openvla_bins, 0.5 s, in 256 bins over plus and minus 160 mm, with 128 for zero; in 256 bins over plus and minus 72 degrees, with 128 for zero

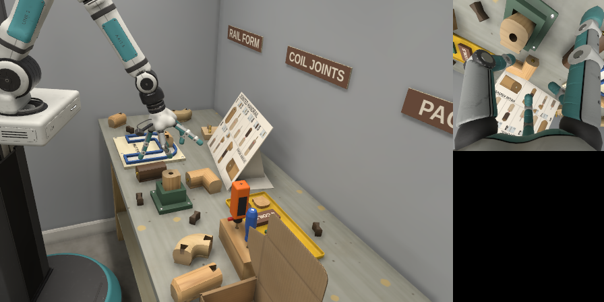R -193 -11 1228, 25 85 47, 2 -49 87, 81, tips 0 -48 146, 106 -35 135, 29 39 146, -28 39 146, -112 -37 129. Base. Camera 1520, 7 -89 -45

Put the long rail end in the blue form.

156 176 37 138 192 156 130 128 128 128 128 128 128 128 128 128 128 128 128 128 128 128 128 128 128
